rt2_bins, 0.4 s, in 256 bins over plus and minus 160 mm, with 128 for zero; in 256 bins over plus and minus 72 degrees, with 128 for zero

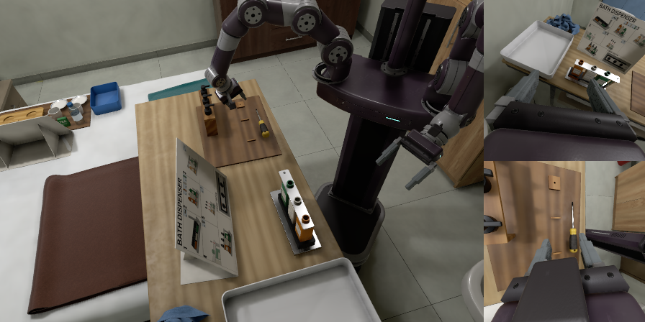R 181 -530 183, -50 1 -87, -74 52 43, 56. L 370 137 324, 75 -37 -55, -44 -90 0, 94. Base. Camera 1046 122 1062, -52 -39 -76, -54 84 -7

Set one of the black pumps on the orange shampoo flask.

0 149 100 133 115 109 79 104 128 128 128 128 128 128 0 128 128 128
